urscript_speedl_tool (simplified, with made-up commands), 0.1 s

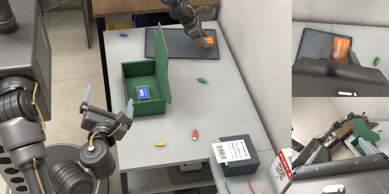R -90 754 612, 7 9 99, 91 41 -10, 110. L 277 1053 1180, 61 79 -3, -5 -1 -100, 44. Base. Camera 1120, 1 78 63, 100 -1 0

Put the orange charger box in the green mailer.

right: speedl(in_tool([0.005, 0.055, 0.033, -0.06, -0.06, 0.74]), a=5)
right: rq_move(0)
left: speedl(in_tool([-0.121, 0.043, -0.171, -0.41, 0.01, 0.55]), a=5)
left: rq_move(159)
set_base([0.000, 0.000, 0.00])
